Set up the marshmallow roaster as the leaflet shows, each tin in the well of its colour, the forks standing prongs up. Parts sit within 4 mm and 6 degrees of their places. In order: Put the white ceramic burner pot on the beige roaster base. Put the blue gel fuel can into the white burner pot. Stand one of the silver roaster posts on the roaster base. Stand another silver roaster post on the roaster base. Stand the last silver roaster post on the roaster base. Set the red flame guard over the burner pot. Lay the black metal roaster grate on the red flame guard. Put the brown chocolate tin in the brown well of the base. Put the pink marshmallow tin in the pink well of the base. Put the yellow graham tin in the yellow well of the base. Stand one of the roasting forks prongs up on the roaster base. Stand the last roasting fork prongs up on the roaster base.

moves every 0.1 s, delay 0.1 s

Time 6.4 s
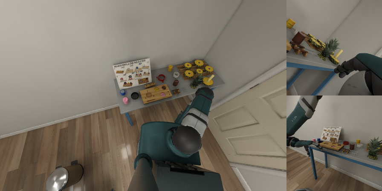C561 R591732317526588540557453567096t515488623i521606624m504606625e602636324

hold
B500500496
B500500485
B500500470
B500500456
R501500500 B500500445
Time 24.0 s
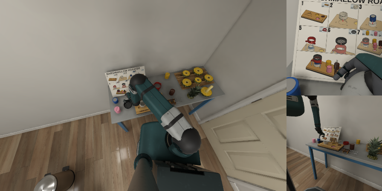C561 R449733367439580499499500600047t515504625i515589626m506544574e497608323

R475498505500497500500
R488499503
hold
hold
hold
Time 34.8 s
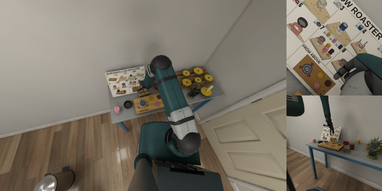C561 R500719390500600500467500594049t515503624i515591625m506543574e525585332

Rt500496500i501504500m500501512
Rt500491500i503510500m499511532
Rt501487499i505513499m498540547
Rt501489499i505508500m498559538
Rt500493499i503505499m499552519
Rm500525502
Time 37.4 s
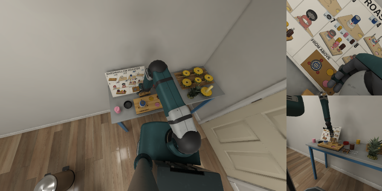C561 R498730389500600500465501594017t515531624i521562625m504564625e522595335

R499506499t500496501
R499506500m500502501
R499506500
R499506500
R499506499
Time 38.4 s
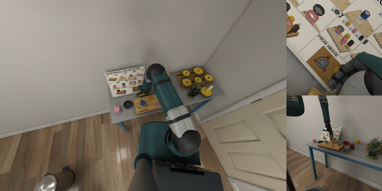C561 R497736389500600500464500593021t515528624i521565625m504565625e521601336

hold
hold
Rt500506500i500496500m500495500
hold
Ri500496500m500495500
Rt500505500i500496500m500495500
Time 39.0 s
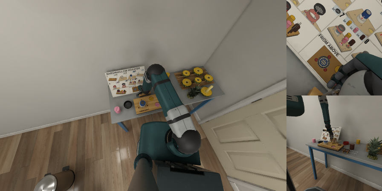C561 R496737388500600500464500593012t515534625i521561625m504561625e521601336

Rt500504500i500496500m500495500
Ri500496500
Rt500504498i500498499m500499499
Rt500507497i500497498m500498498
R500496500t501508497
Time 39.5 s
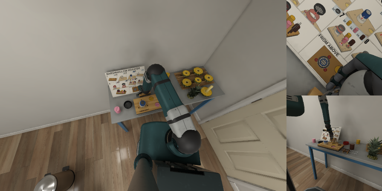C561 R496737388500600500464500593005t516537624i521557625m504557625e521601336

R500487500t500506498
R500478498t500504499i500498500
R500472496
R501473487500499500500t500505499
R502479474501498500500t500506498i499497499m500497499
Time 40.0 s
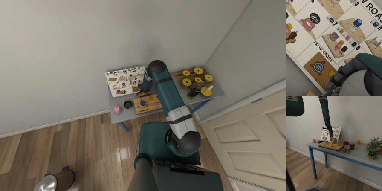C561 R497726386500600501463499593004t516538624i521557625m504558625e521590333

R502489465501498501500t500507498i499496499
R502499462501498501500
R502509469501498500500m501496499
R501517482501498500500t500507498
R500516492i500496498
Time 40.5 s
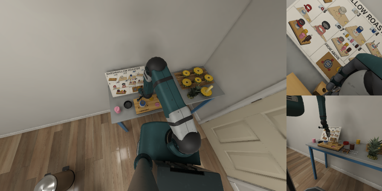C561 R498727370499600503460496591003t516538624i521557625m504557625e519588331

hold
R500501500
hold
R500500500
R500500500500499500500
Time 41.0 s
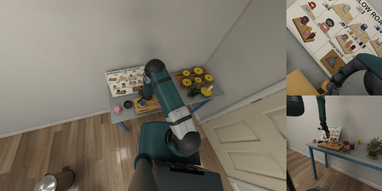C561 R498729369499600503460497591003t516538624i521556624m504557625e519590332

R500501500500498499500
R500502499501497498500
R500502499501496497500
R500502499
R500503500500499499500
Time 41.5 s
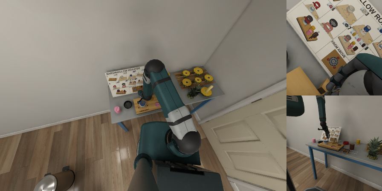C561 R498730369502600504455497589003t516538624i521556624m504557626e518590332

R500504500
R500504500
hold
R500501500
Rm500495497
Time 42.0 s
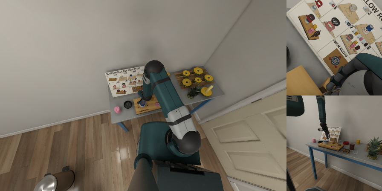C561 R498731369502600504455497589003t516538624i521556624m504557626e518592332

hold
hold
R500503500
R500507500
R500509500
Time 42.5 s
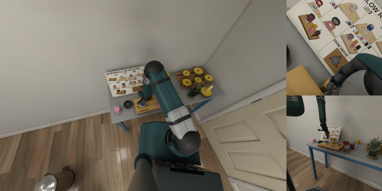C561 R498733369502600504455497589003t516538624i521556624m504557625e518594333

R501508500
R501505500
hold
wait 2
R500500500t499504499i500498500m500498499
R500501500t499500500i500499500m500499500
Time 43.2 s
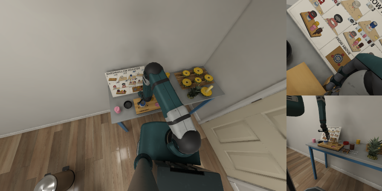C561 R498735369502600504455497589003t516538624i521556624m504557625e518596333

Rt500498500i500502500m500502500
Rt500496500i500505500m500504500
Rt500493500i500507500m500506500
Ri500507501m500506500
Ri500503500m500503500
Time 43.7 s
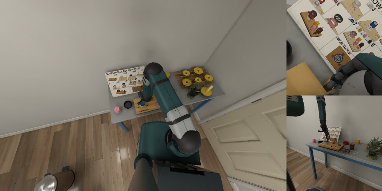C561 R498736369502600504455497589016t515532624i521563625m504563625e517596333

R500499500t500497500i500502500m500503500
R500494500i500501500
R500486500
R501477501t500499500
R503471504500501500500
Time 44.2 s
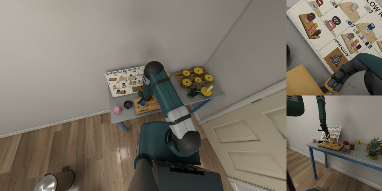C561 R498730369502600504455497589021t515529624i521565625m504566625e518591332

R506475510499503500500
R509483516499505501500
R514489525499507501500
R519491533498508501500
R521492537498509501500
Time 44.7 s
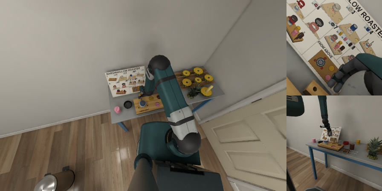C561 R504721380501600502464498593022t515529624i521565625m504566625e525583332

R521494536498508501500
R518497529499506501500
R513498521500505501500
R508499512
hold
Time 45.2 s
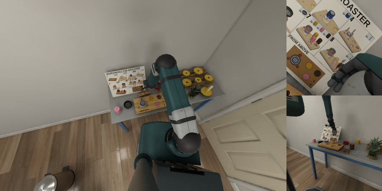C561 R511719394500600500475500597022t515529624i521565625m504566625e531585334

hold
hold
R499507500
R497515499500499500500
R495521498
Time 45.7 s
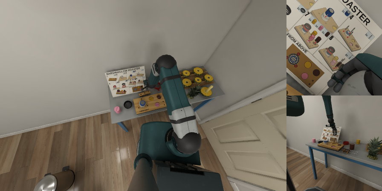C561 R511722394500600500474500597022t515529624i521565625m504566625e530588335

R495524498500499500500
R495525498500499500500
R495523499500499500500
R496519499500499500500
R496515499
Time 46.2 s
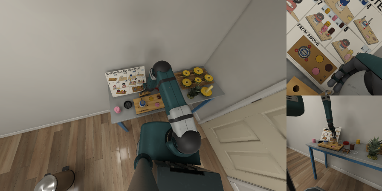C561 R508735393500600500472500596022t515529624i521565625m504566625e528599338

R498509499
hold
hold
hold
Rt500504500i500496500m500496500
hold
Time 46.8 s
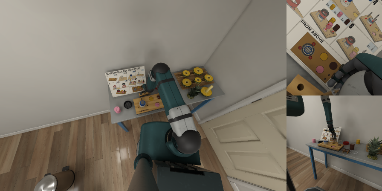C561 R508737393500600500472500596021t515529624i521564625m504565625e528601338

Rt500504500m500495500
Rt500504500i500496500m500495500
Ri500496500m500495500
Rt500504500i500496500m500496500
Rt499500500i500500501m501500500
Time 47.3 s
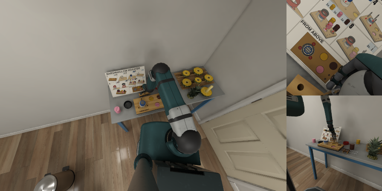C561 R508737393500600500472500596007t515535624i521558625m504557625e528601338

Rt500504499i500498499m500499499
Rt500507498i500495498m500498499
Rt501510497i500494498m500496499
R500495500
R500488500t501507498
R500480500m500496498
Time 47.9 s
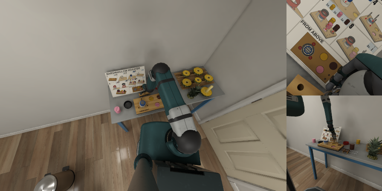C561 R508735393500600500472500596003t515538624i521556625m504557625e528599338

R499473500
R496471499500499500500t500507498
R492473498500498500500
R485476494500497500500
R476480487500495500500
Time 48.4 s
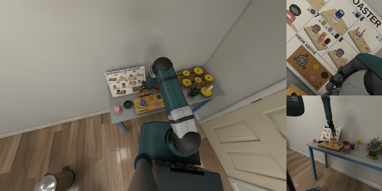C561 R505722392500600500470500595003t516538624i521556625m503556625e527586334

R471484477500493500500
R470488466501492500500
R472493459501491500500
R476497454501491500500
R481501451500492501500
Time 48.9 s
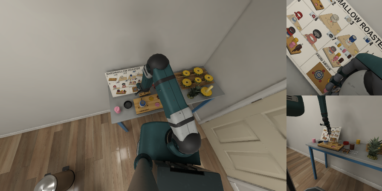C561 R491715376500600502457498590003t516538624i521556625m503556625e517578326

R487505450500493501500
R495510451500494501500
R503513455500495500500
R508516463500497500500
R510517475
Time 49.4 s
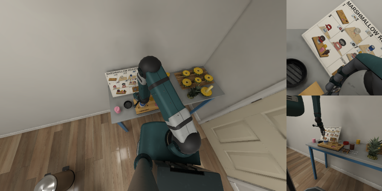C561 R489719351499600503447497585003t516538624i521556625m503556625e510581323

R507518485
R504520493
R501516497
R500507499
R500501500
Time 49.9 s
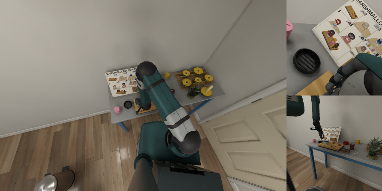C561 R492729345498600502446497584003t516538624i521556625m503556625e508589326

hold
hold
R500501500
R500502500499500499500t499507498m501495499
R501503500
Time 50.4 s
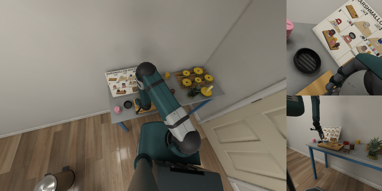C561 R492729345499600502446497584003t516538624i521556625m503556625e508589326

R501504500
R500505499
R500504500t499506498i499497499m500496498
R500502500t499505498i499498499
hold
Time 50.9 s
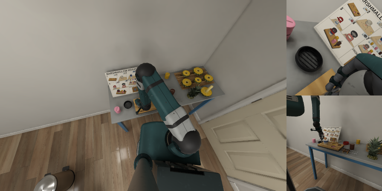C561 R492731345499600502446498584003t515538624i521555625m504556625e508591327

Rm501497498
Rt500506498
Rt500508498i500497500m501496498
Ri500497499
R500502500
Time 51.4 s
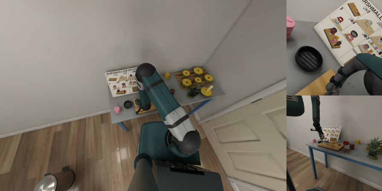C561 R492731345499600502446498584003t515538624i521556625m504556625e508591327

hold
hold
R500498500500499499500
R500494500
R500494500502498499500
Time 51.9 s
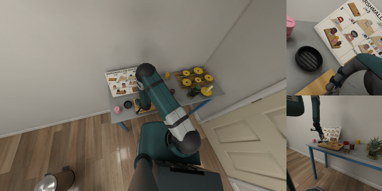C561 R492730345500600502446498584003t515538624i521556625m504556625e508590326

R500496499502496498500
hold
R500500500501499500500
hold
R500500500500500500500
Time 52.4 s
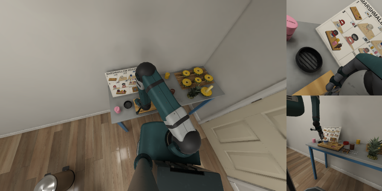C561 R492729345501600504442497582003t515538624i521556625m504556625e508589326

R500499500
hold
hold
R500501500500499499500
R500502500500498498500t500506498i500498500
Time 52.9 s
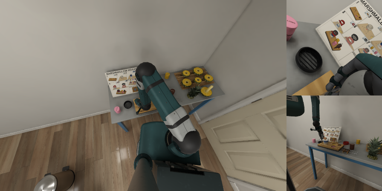C561 R492729345502600504442498581003t515538624i521556625m504556625e508589326

R500503500
R500504500
R501504500t499506498
R501503499t499505498m500496498
R500502499
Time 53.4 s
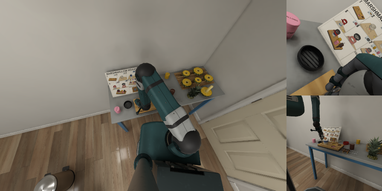C561 R492731345503600504441498581003t515538624i521556625m504556625e507591326

hold
hold
Rt500507498i499497499m500496498
R501500500t500508498
R501497500
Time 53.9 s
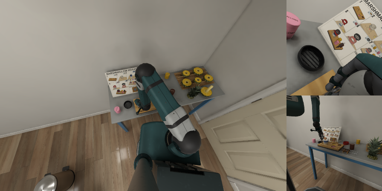C561 R492731345503600504441498581003t515538624i521556625m504556625e507591326

R500495500499502501500
R500495500499503502500
R500496500499504502500t499506498
Ri500498499
Rt499505498
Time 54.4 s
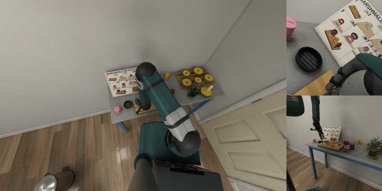C561 R492729345500600502445498583003t515538624i521556625m504556625e508589326

R500499500500500500500
hold
Rt499507498i500497499
hold
R501501500t499508498m501495498
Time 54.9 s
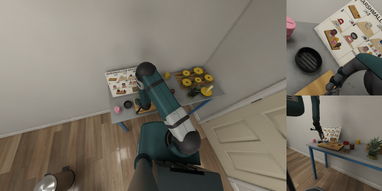C561 R492729345500600502445498583003t515538624i521556625m504556625e508589326

R501502500
R500503500500499499500
R500504500
R500505500500500500500t499506498m500496498
R500504500t499505498i499498499
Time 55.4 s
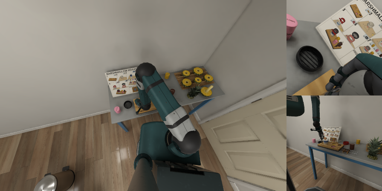C561 R492731345501600502444499583003t515538624i521556625m504556625e508591326

R500503500t499504498
hold
Rt499506498
Rt500508497i500497499m501496498
hold
R501501500
